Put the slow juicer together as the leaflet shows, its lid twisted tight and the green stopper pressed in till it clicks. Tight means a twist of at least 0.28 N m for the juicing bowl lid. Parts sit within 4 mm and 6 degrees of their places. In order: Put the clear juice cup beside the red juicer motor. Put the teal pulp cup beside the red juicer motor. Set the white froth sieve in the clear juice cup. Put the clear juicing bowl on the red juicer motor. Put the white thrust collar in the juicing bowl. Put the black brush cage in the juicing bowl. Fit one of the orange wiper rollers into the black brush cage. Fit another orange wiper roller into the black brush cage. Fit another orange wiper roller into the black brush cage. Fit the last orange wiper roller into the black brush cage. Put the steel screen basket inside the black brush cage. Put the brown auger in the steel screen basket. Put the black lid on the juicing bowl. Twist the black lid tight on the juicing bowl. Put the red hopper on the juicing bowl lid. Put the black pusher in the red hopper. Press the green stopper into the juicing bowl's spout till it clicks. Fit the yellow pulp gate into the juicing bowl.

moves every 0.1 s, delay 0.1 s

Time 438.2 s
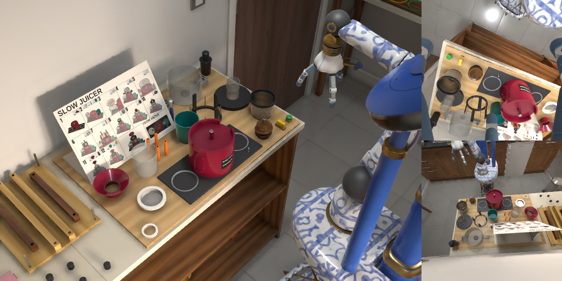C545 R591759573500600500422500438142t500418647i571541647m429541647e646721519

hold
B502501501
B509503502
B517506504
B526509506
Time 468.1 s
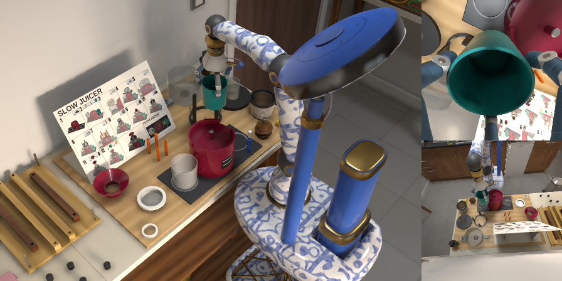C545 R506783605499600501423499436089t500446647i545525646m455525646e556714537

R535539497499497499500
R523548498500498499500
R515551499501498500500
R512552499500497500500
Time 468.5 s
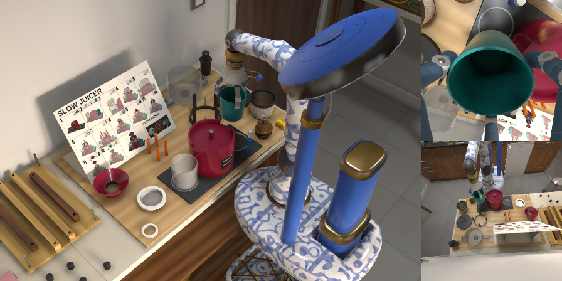C545 R520800603499600500426499433089t500446647i545525646m455525646e559714536

R511550499
R508540499501499500500
R506527500501499500500
R504513500
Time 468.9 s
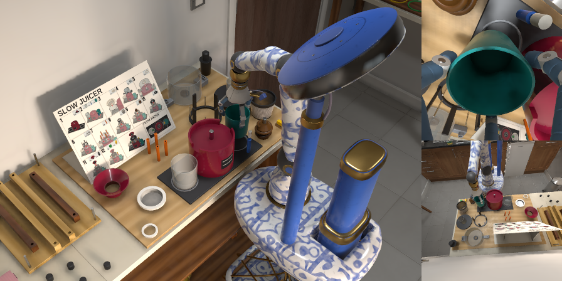C545 R523820603499600500428499431089t500446647i545525646m455525646e553715540

hold
hold
hold
hold
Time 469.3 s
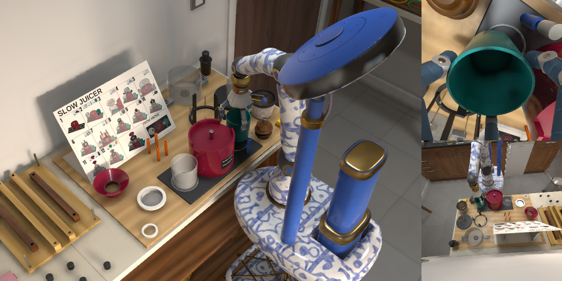C545 R524822603499600500428500431089t500446647i545525646m455525646e552715540

R498502495
R497505490500500499500
R496506488
R496507489
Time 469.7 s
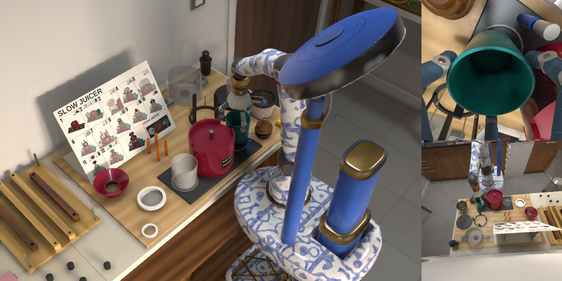C545 R523823600500600500428500431089t500446647i545525646m455525646e553715539

R498509493
R500510498
R500507500
hold
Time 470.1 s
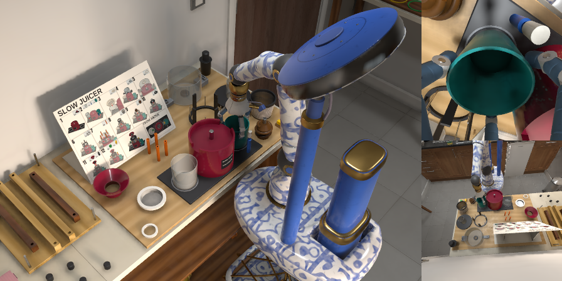C545 R523827598500600500428500431089t500446647i545525646m455525646e551715540

hold
Rt500506500i491496500m509496500
Rt500502500i497499500m503499500
Rt500499500i501500500m499500500
Rt500499500i501500500m499500500
Rt500498500i501501500m499501500
Rt500497500i502501500m498501500
Rt500494500i506503500m494504500
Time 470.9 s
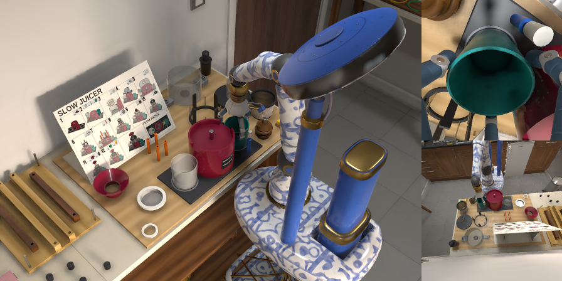C545 R522827598500600500428500431093t500444647i547526647m453526647e551715540

Rt500494500i507504500m493504500
hold
hold
Rm499501500
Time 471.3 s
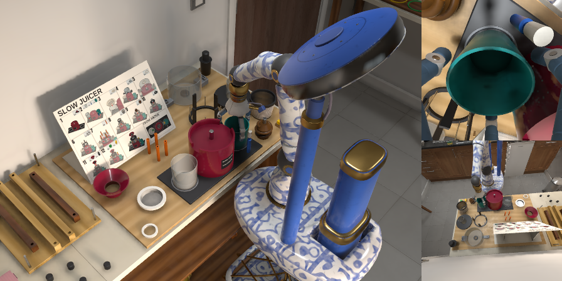C545 R522827598500600500428500431108t500438647i554530647m446530647e551715540

Ri500501500
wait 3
R500489500t500496500i504502500m497502500
R500477500
R497464499m497502500
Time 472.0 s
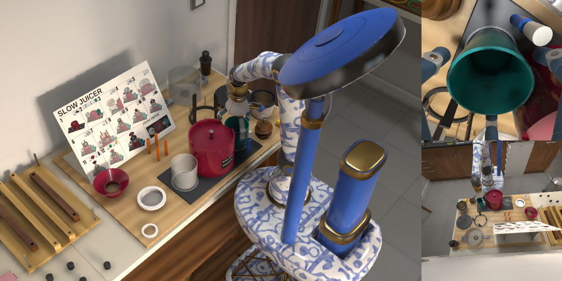C545 R522824598500600500428500431112t500436647i555532647m445531647e555714538

R491457497500499500500
R479460492500498499500
R467469486499497499500
R456478482499496500500
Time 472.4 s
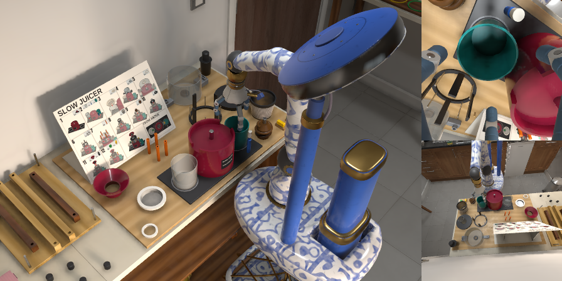C545 R517808596500600501429501429116t500434647i557533647m443533647e560713535

R450485478500495500500
R449490474500495500500
R450495472499495501500
R452499470499495501500
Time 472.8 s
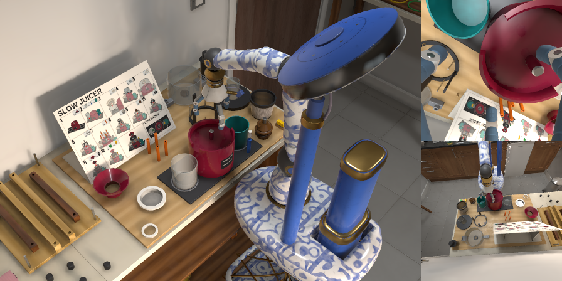C545 R496802586501600501434501425116t500434647i557533647m443533647e552714535

R453503468500495501500e473504495
R454506464500495501500
R457508462499495501500
R460509461499496501500
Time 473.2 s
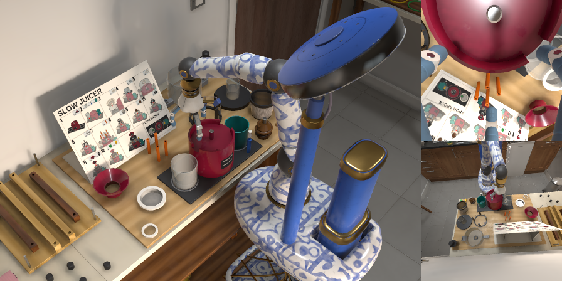C545 R476804573501600501440501420116t500434647i557533647m443533647e541716533

R462510459500496500500
R465513457500495500500
R467517456499495501500
R470520457499495501500
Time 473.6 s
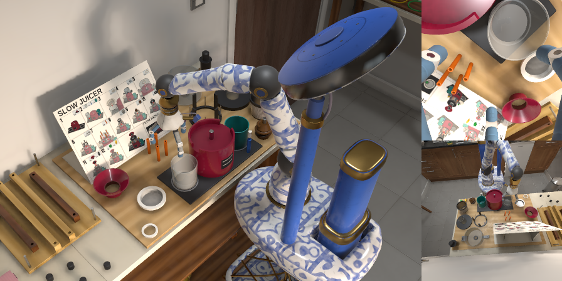C545 R459809555501600501445501416116t500434647i557533647m443533647e530720529

R473522456500495501500
R477526460500496501500
R482530466499496501500
R487539473499496501500e478514487
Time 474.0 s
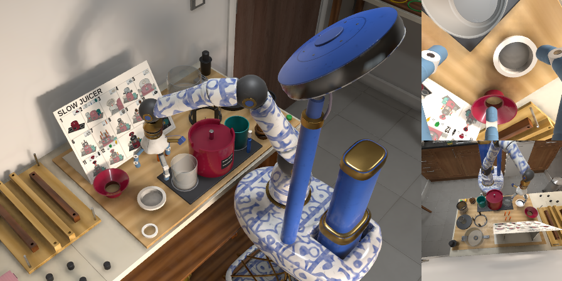C545 R448819538501600501451501413116t500434647i557533647m443533647e521725525

R490544477500496501500
R493538483500497501500
R495527489499498500500
R498513495
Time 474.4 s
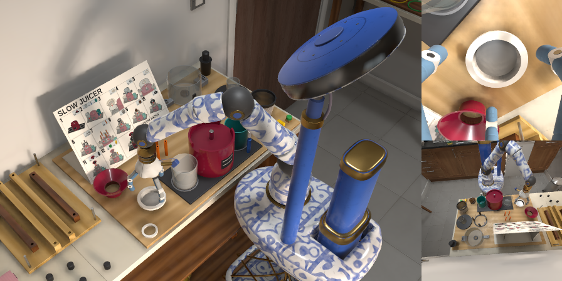C545 R444835529500600500455501411116t500434647i557533647m443533647e512731521

R499504498500499501500
hold
hold
hold
